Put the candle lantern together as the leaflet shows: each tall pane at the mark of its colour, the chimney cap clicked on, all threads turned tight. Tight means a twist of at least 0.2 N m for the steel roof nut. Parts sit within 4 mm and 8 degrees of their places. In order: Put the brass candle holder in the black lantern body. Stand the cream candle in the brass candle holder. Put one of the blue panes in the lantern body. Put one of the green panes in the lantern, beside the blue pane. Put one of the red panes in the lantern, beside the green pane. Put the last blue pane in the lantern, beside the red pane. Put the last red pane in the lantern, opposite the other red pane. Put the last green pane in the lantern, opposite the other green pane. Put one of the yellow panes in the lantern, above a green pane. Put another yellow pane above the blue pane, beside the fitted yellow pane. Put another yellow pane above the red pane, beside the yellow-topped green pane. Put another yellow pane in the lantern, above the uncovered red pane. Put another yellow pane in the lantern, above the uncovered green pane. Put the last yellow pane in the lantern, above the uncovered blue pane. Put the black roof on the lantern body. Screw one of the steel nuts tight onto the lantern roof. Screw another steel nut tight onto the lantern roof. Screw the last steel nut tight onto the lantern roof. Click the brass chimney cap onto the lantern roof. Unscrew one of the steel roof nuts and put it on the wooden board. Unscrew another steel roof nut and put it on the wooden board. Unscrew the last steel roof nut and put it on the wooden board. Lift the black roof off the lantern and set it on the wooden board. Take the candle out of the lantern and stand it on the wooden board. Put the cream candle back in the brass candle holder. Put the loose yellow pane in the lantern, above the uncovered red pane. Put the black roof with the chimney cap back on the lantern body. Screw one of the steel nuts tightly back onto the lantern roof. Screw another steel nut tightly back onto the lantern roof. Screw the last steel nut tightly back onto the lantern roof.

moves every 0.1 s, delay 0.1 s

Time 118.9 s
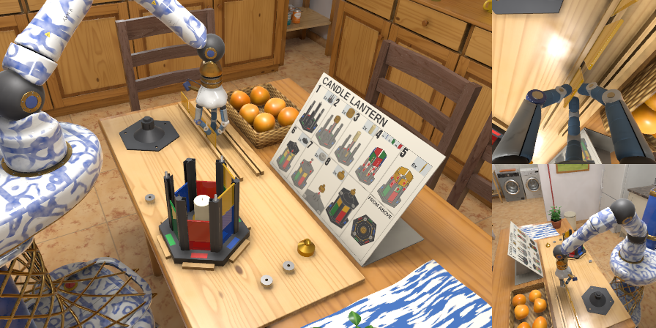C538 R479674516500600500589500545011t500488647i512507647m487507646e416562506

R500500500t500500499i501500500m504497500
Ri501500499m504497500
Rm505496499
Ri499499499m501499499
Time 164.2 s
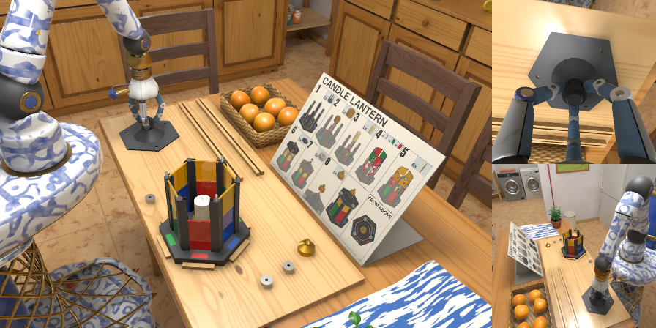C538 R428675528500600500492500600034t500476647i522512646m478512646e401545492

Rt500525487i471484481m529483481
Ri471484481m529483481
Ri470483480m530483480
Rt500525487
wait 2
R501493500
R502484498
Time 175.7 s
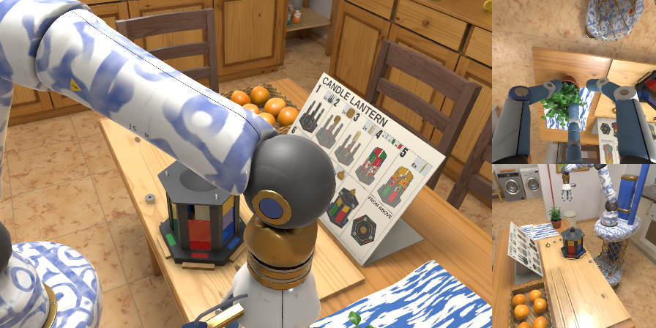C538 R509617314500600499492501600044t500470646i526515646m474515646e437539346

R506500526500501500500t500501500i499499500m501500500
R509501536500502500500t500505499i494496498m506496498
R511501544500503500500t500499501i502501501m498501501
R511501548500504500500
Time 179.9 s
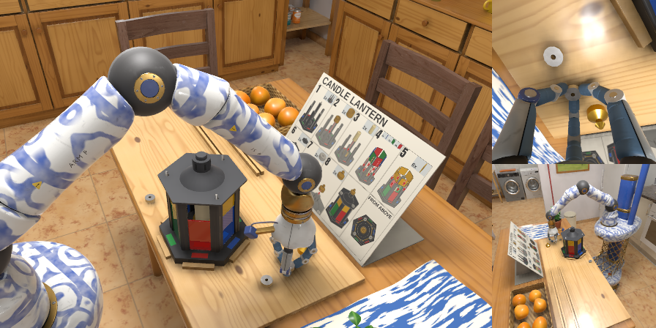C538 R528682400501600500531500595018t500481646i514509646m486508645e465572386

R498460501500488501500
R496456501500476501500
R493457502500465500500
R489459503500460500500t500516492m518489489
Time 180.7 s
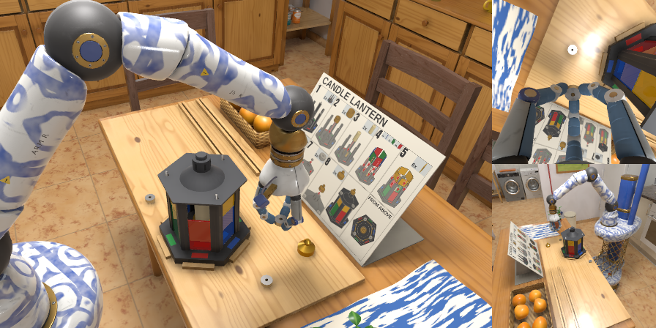C538 R519649402501600500444500583018t500481646i514508645m486508645e452553375

R477469505500459501500
R474472507500459501500
R471475508500459501500
R468480508500459501500
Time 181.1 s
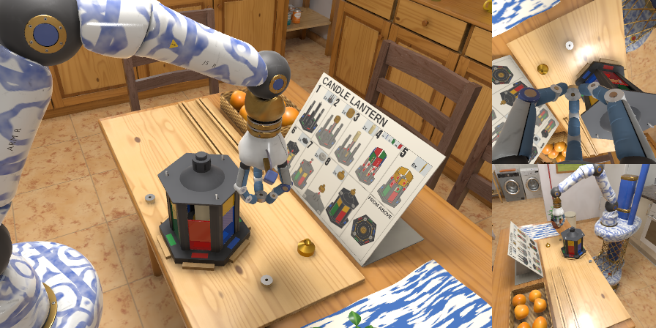C538 R508636404501600500406501533018t500481646i514508645m486508645e443545368

R465485508500460501500
R461491509500466501500
R461498510500473500500i482487488m518488489
R473505507500484500500
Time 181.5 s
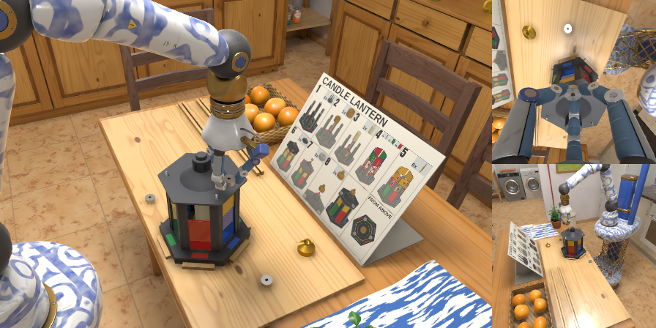C538 R492631407501600500402501478018t500481646i514508645m486508645e432539363

R487510503500494501500
R496508501
hold
hold
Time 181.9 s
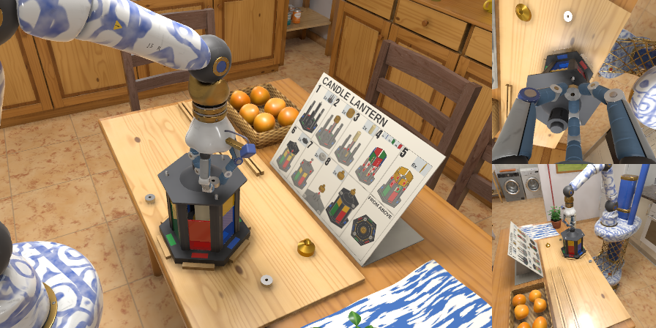C538 R486634409501600500405501468018t500481646i514508645m486508645e428538362

hold
hold
R501501500
R502503499
R502504498
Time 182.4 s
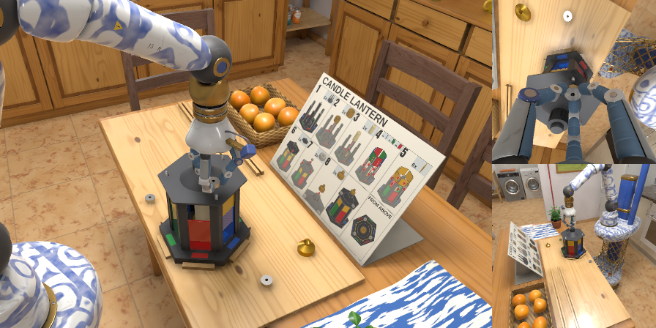C538 R486634409500600500405500468018t500481646i514508645m486508645e429538362

R502504497i483487488m517488489
R502504497
R502505498
R501505498
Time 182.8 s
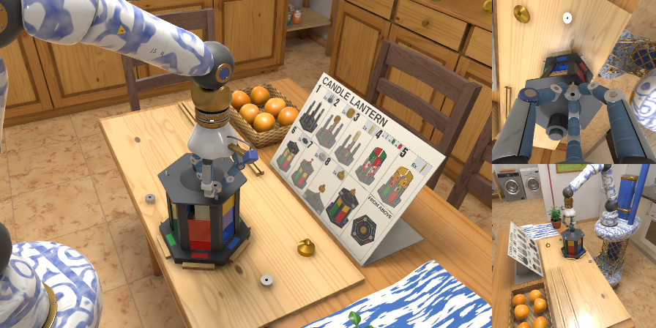C538 R487636407500600500405500468018t500481646i514508645m486508645e430538362

R501504499
R501504499
R500505500
R499506500
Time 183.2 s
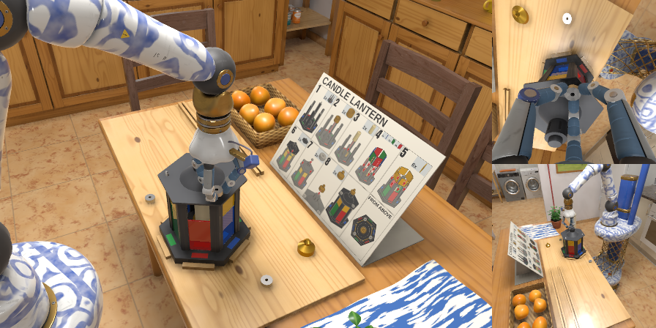C538 R488638407500600500405500468018t500481646i514508645m486508645e431539363

R499505500
hold
hold
hold
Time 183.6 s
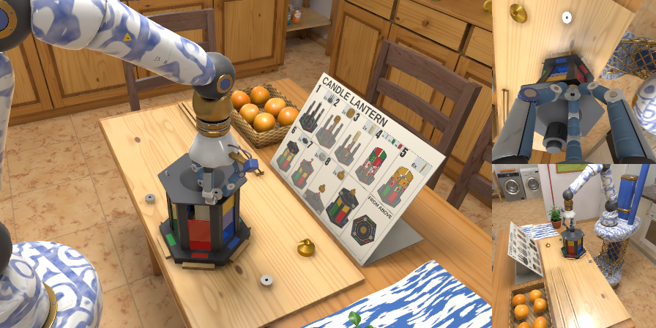C538 R487640407500600500405501468018t500480646i514508645m486507645e431539363

hold
R500499500501523501500
R500499500502546502500
R501499500502553502500
R501499500502554503500t500517491i482487488m518487488
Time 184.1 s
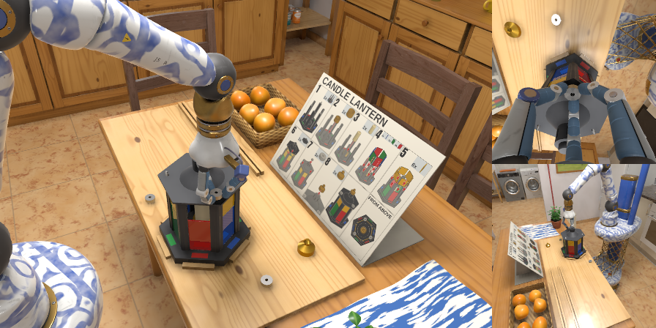C538 R487640407499600502400499502018t500480646i514507645m486508645e431539364

R501499500501554504500
R501499500501554504500
R501499500500554504500
R501499500499554504500t500518491i480485486m519485486
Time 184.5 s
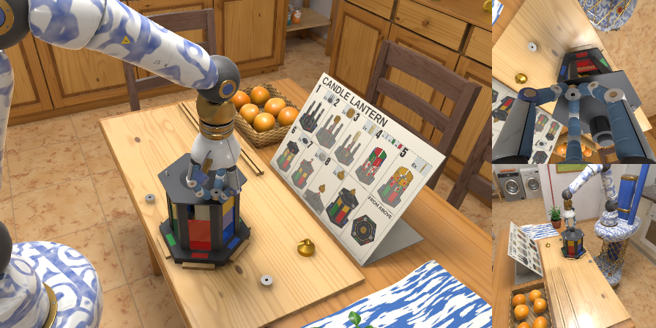C538 R488640408497600506434494575018t500481645i514508646m486508646e430539365

R502499500498554503500m520485486
R502499500498554503500
R502499500499553503500i479485485m519485486
R502499499499554503500
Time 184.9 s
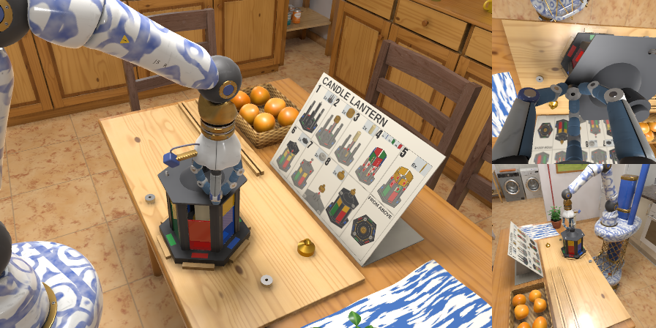C538 R488640408497600506511494599018t500481646i515507646m487508645e430539367

R501499499499554503500i479486485m517485487
R501499499498554503500
R501499499498554503500
R501499498499554503500
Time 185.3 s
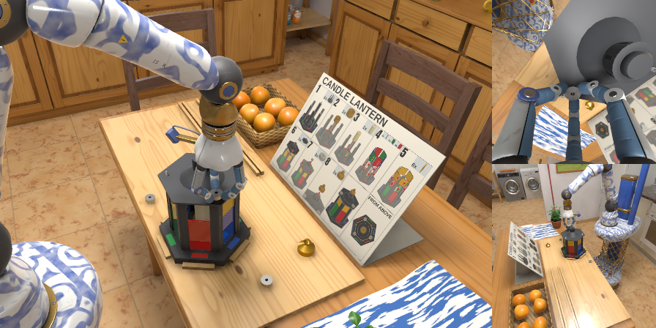C538 R489640408497600506581499559018t500480646i515507646m487507645e429540369

R501499498499554503500i479488486m516486488
R501499498499553503500
R500499498499553503500e495501508
R500499498498554503500
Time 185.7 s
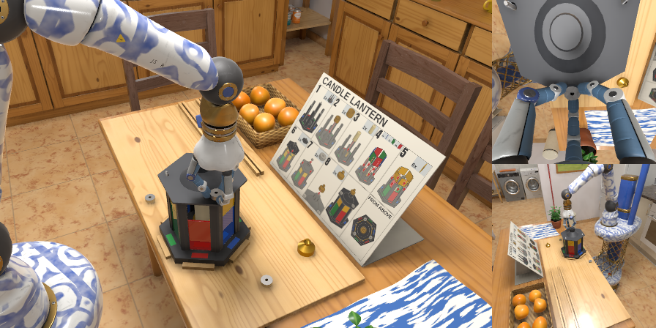C538 R489640407497600507598504481018t500479646i515506645m487506645e427540370

R500499499498554503500
R500499499498554503500i481488487m516487489
R500498499499554503500
R499498499499554503500m518488488
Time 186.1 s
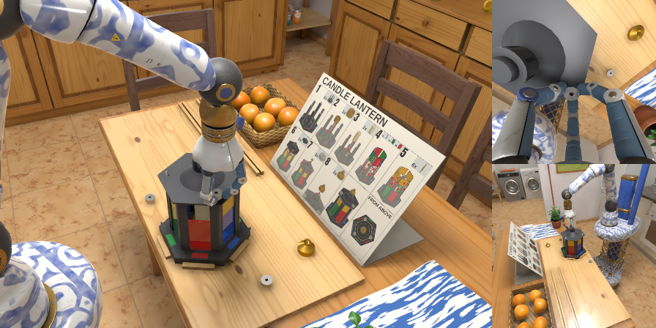C538 R489641407497600506552507415018t500479646i513507645m486506645e425540374

R499499499498554503500
R500499499498554503500t500515493i487490491m515490491
R500498500498554503500t500505498i495497498m505496498
R500498500498550503500t500499500i501500500m499500500
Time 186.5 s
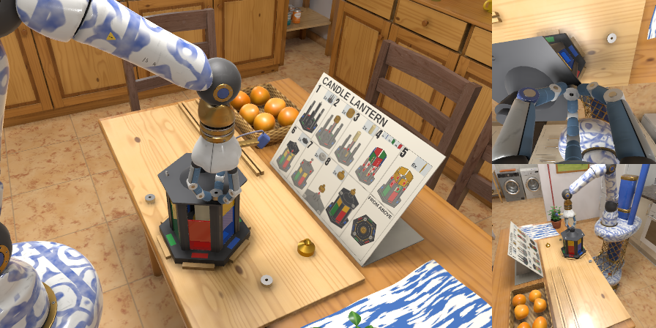C538 R488641407497600507472505404018t500479646i513507645m485506646e423541377

R500498500499531502500t500499500i501501500
Rt500498500i502501500m499500499
R500497500500502500500t500498500i502501500
R501495500500496500500
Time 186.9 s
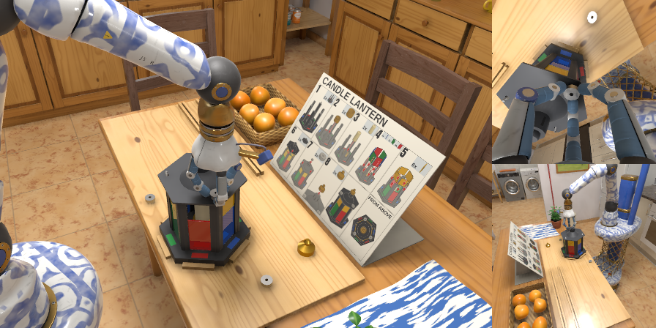C538 R488640407497600507431502428023t500477647i514508645m482508647e422541379

R501493501500477500500
R502494502501457499500t500501500
R501496502501448498500i503501500m498502500
R500498501502446497500t500502500i503502501m499504501
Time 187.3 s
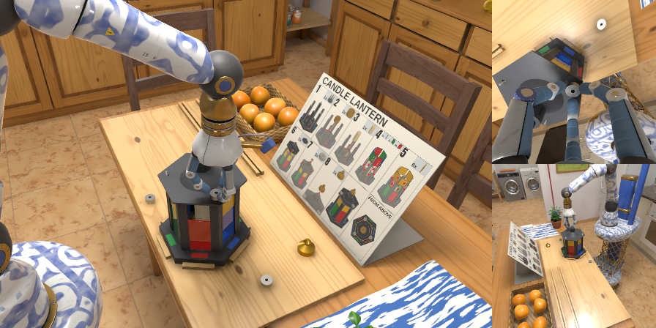C538 R488638407496600506459503409025t500476647i516509645m482507646e423541377

R500500500503447497500
R500500500503447496500
R500500500503447496500
R499500500502447497500
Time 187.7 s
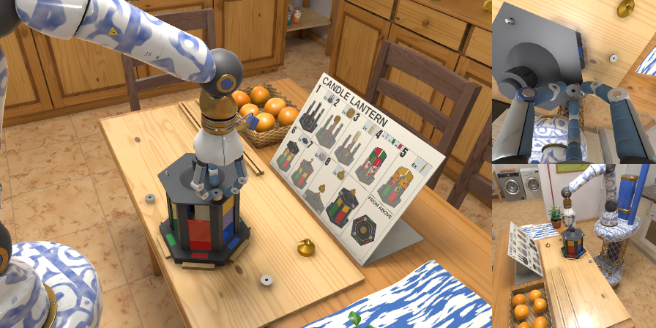C538 R488637407497600506539507408028t500478647i519510646m481511647e424540373

R500500500502446497500
R500500500502446497500
R500500500502447497500
R500500500502447497500
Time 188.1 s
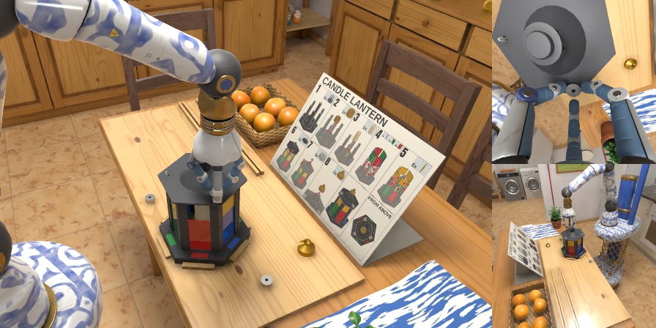C538 R488637407497600507594505466028t500478647i519510646m481511647e426539370

R500499500502447497500
R500499500501447497500
R500500500501447497500
R500500500502447497500
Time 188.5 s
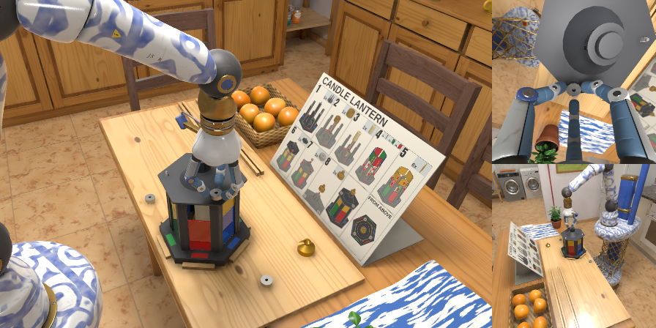C538 R488637407497600507589500545028t500478647i519510646m481511647e427539368

R500500500502446497500
R500500500502446497500
R500500500502447497500
R500499500502447496500
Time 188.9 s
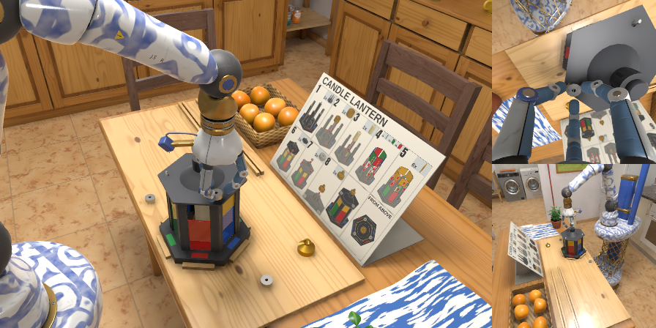C538 R488637407497600507527494596028t500478647i519510646m481511647e428539366

R500500500502447496500
R500500500501447497500
R500500500501447497500
R500500500502447497500
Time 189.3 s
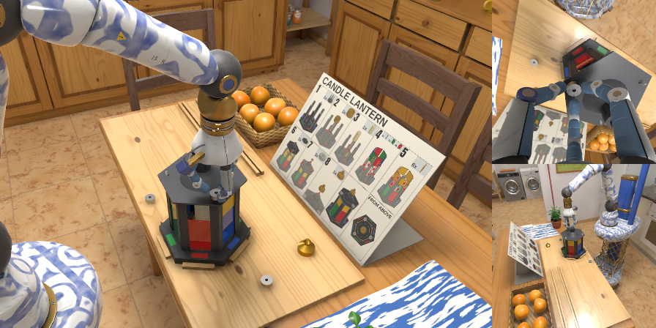C538 R488637407497600506448493585028t500478647i519510646m481511647e429539364

R500499500502446497500e500500499
R500499500502446496500
R500500500502447496500
R500500499502451497500
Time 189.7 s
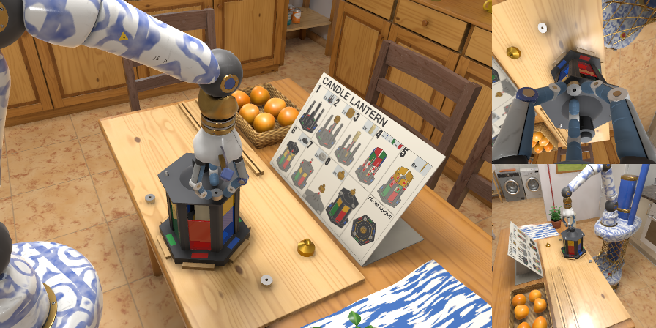C538 R488637408497600506402496520028t500478647i519510646m481511647e430539363

R500500500501469498500
hold
hold
hold
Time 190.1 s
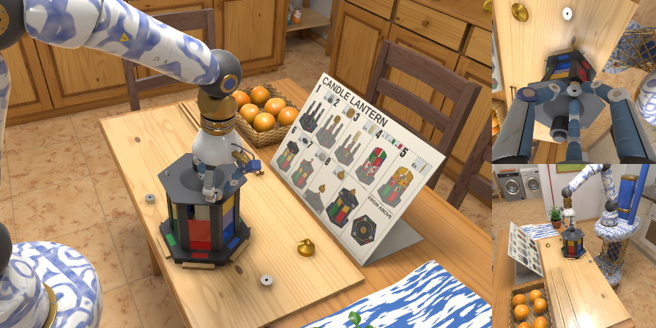C538 R488637407497600506404499473028t500478647i519510646m481511647e430539362

hold
R500504499
R500508499t500503500i498499500m502498500
R500507500t500503499i497499499m504497498
R500504500t500512495i485492493m515491492
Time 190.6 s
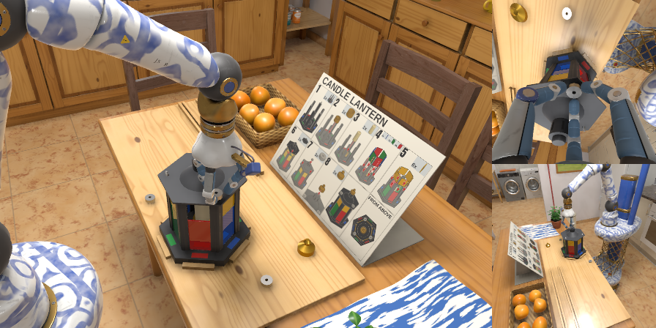C538 R488639407497600506404499473027t500478647i519510646m481511647e431539363

R500502500t500503500i498499500m500500501
R500501500500503501500t500508497i489494495m512493495
R500500500499522502500t500517491i478488486m523487485
R500501500498543503500t500522487i472484480m530483478
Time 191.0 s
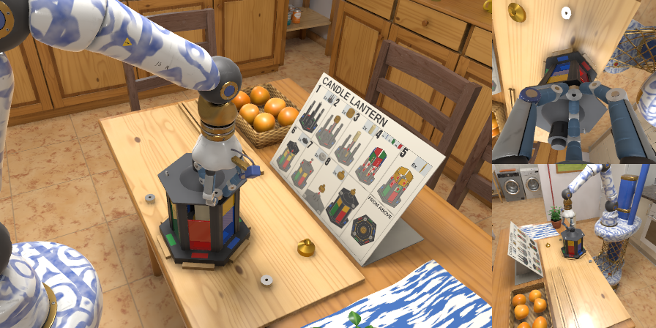C538 R488640407497600507403499475021t500482646i516509646m484510646e432539363

R500501500498553503500t500519489i475487483m526484481
R500500500498554503500t500517491i476489485m524485483
R500500500498554503500i476491485m523484484
R500500500498554503500
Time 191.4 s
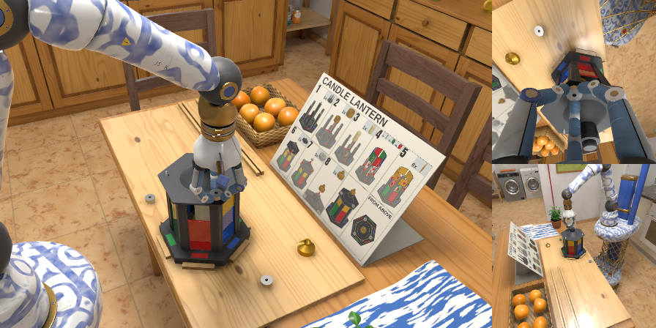C538 R488640407497600506411494546018t500484645i516506645m485510646e431539365

R500500500498554503500i475492485m523483483
R501500500499554504500
R501500500499554504500
R501500500498554503500
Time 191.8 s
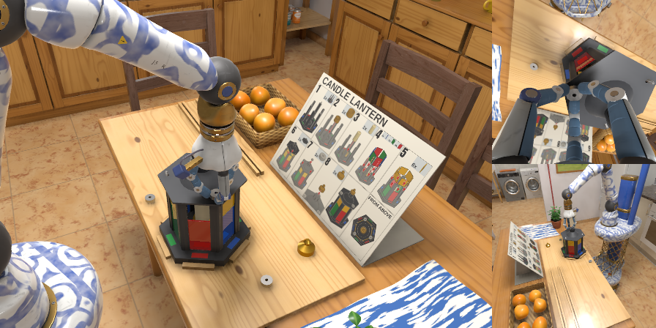C538 R488640407497600507474493596018t500484645i516507645m485510645e429539366

R501500500498554503500
R501500500498554504500i474492485m523484484
R501500500498554504500
R501500500499554503500
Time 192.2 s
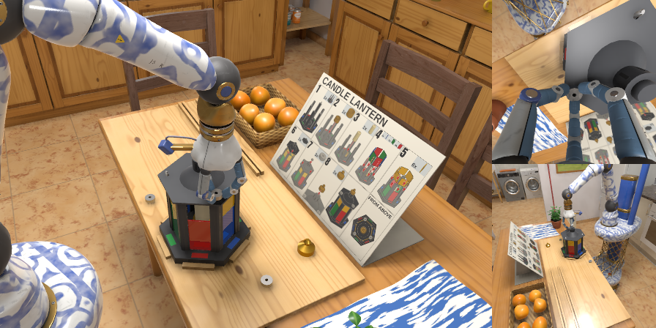C538 R488640407497600506554496584018t500484645i516507645m485509645e428539368

R502500499499554503500
R502500499498554503500i474493485m522484485
R501500499498554503500
R501500499499554503500e496501508
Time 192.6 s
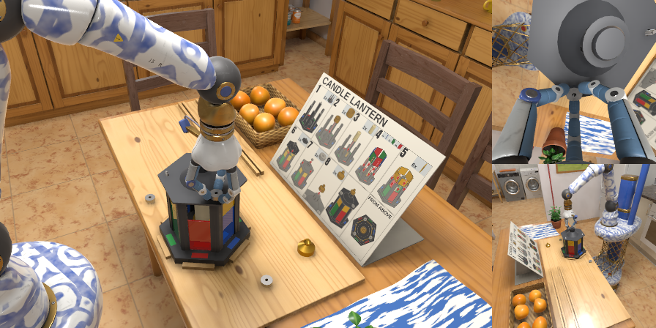C538 R488640408497600506598502517018t500483645i516507645m485509645e427540370

R501500499499554503500t500517491i474494485m521485485
R501500499499554503500
R501500498499554503500t500517491i476495486m521486486
R501500498498554503500
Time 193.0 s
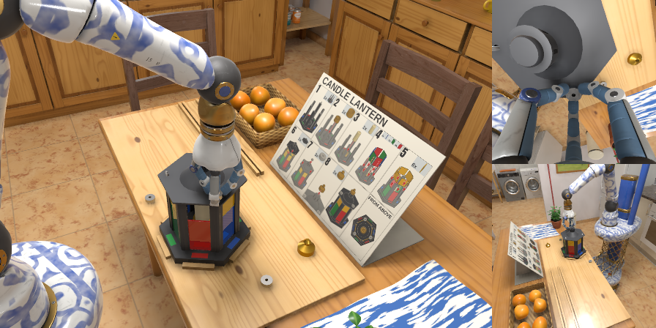C538 R488640408497600507579506439018t500483646i515508645m484508645e425540374

R500500498498554504500
R500500498499554503500i478494487m524488485
R500500498499554503500
R499499498498554503500t500514493i484494491m520491489
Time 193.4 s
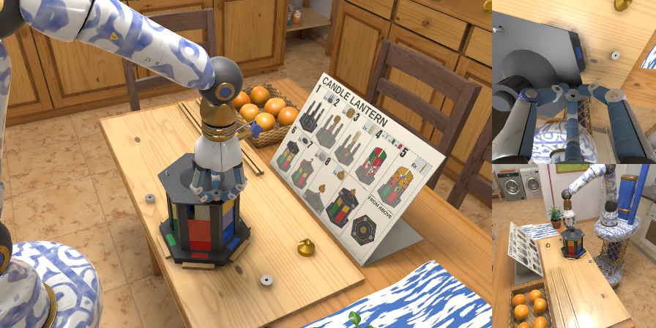C538 R488641408497600507509507401018t500483646i513509644m482507645e424541377

R500499499498554503500t500505498i494498498m507496497
R500499499498550503500t500499500i501500500m500499500
R500499499499531502500t500498500i501501500m499500500
R500499500t500498500i501501500
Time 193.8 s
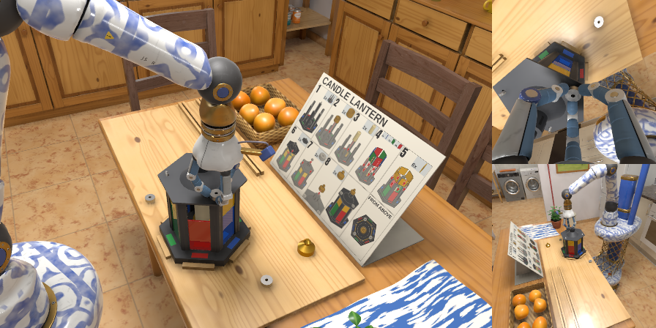C538 R488640407497600507434503425021t500482646i514509645m481508646e421542381

R500497500t500498500i501501500m499500499
R500495500500496500500
R500494501500476499500
R500494501501454499500t500499500i501501500
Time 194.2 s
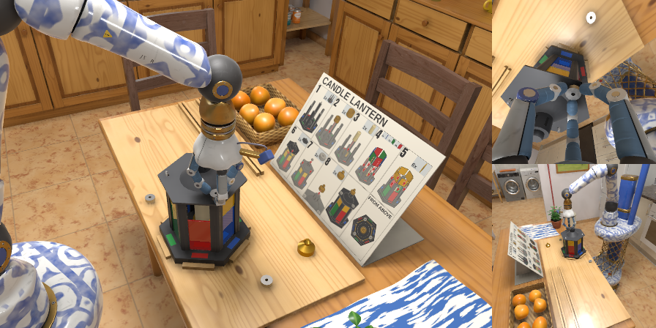C538 R488639407497600507429502430025t500479646i515510645m480508645e421542381

R500496500501445499500t500498500i503501501m500502501
R500498500502443497500t500499501i503501502m501503502
R500500500503443496500t500502500i499499500m503502500
R500500499503443496500t500501501i501500501m501501501
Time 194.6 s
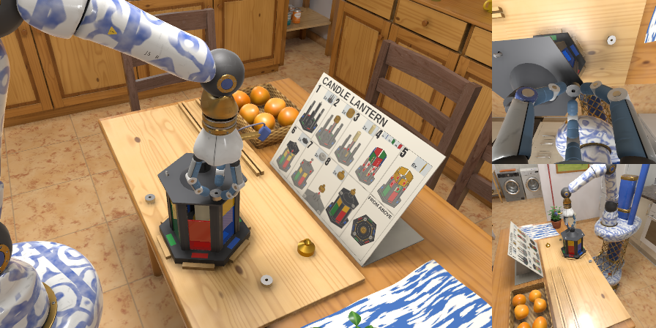C538 R488638407496600505499505400028t500478646i518510646m480510646e423541376

R500500500503443496500m501500500
R500500500502443496500t500499500
R499500500502443497500i501501500
R500500500502443497500
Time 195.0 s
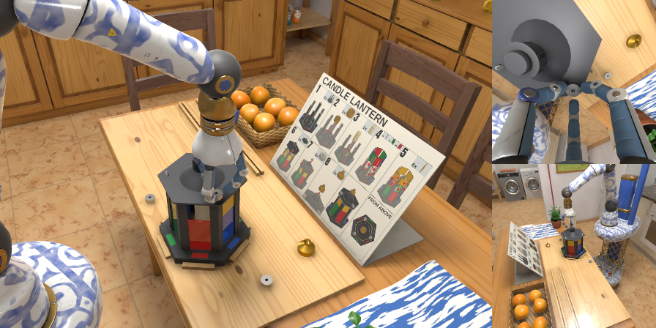C538 R488638407498600506576506435027t500479647i518510646m481511647e424539372

R500499500502443497500
R500499500501443497500e501500498
R500500500501443497500
R500501501502444497500
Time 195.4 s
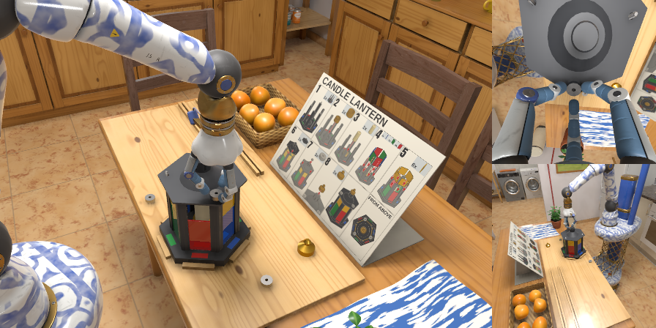C538 R488637407498600506598501517027t500478646i519511646m481511647e426539370

R500500500502444497500
R500500500502443497500
R500500500502443497500
R500500500502443496500
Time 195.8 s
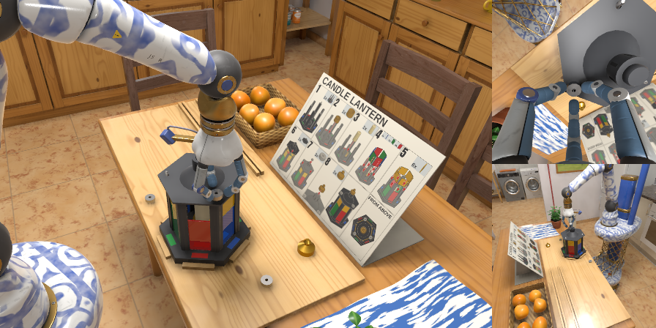C538 R488638407497600507550496586028t500478646i519511646m481511647e427539368

R500499500502443496500
R500499500501443497500
R500500500501443497500
R500500500502443496500
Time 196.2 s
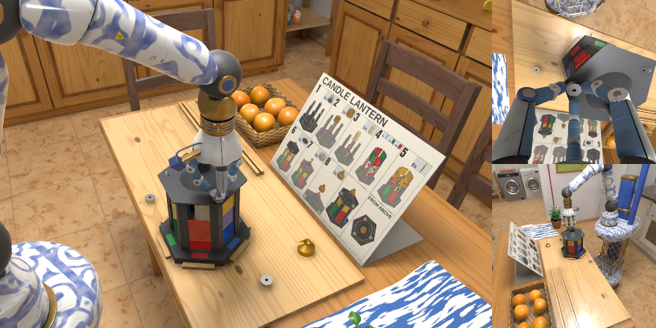C538 R488637407497600506466493594028t500478646i519511646m481511647e428539366

R500500500502443496500
R500500500502443497500
R500500500502444497500
R500499500502448496500
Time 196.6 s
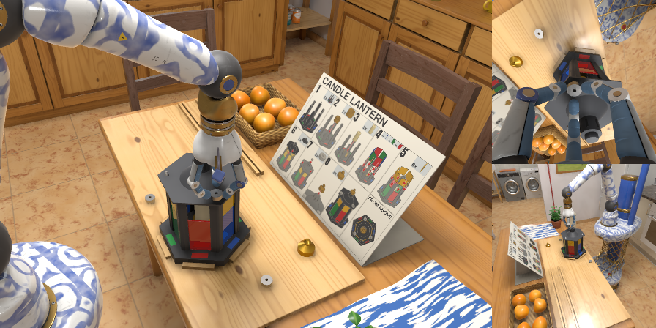C538 R488638407497600506406495533028t500478646i519511646m481511647e430539364

R500499500501467498500
hold
R500500500500499500500
hold
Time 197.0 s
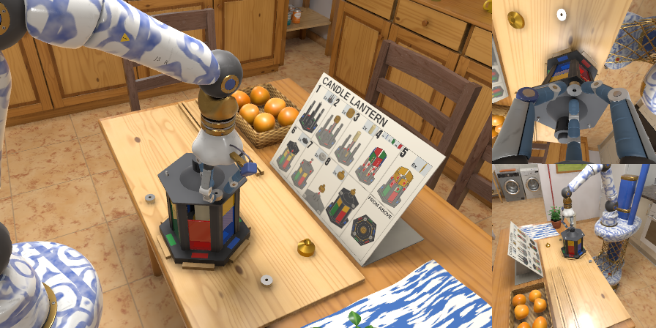C538 R488638407497600506401498483028t500478646i519511646m481511647e431539363

hold
hold
R500504499
R500508499t500502500i498499500m503499500
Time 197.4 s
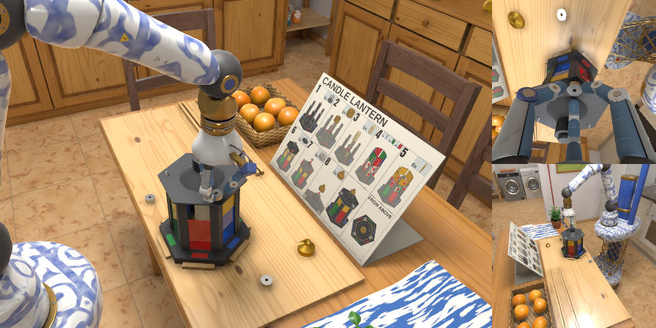C538 R488638407497600506401498484028t500478646i519511646m481511647e430539363

R500507500t500503499i497498499m504498498
R500504500t500512495i486491493m515491492
Rt500503500i498498500m500499500
R500501499500503500500t500506497i492496496m509495496
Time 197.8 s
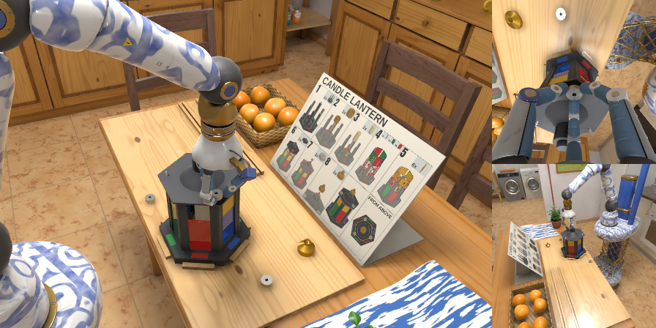C538 R488640407497600506401498484020t500482645i516509645m484509645e431539363

R500501499499523501500t500512494i484491491m517490491
R500501500499543503500t500519490i477487485m525486484
R500500500498552503500t500519490i476487484m526485482e496500507
R500500500498554503500t500520489i473487482m527483480
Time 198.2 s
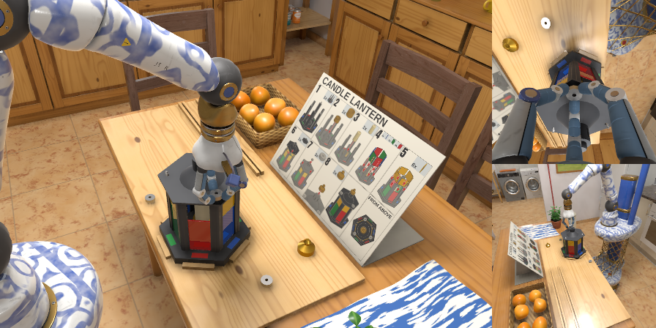C538 R488640407497600507404495527018t500483645i516507645m485510645e431539364

R500500500498554503500i473489482m526481480
R500500500499554504500t500518490i473491483m524481482
R500500500499554504500i473492484
R500500500498554503500
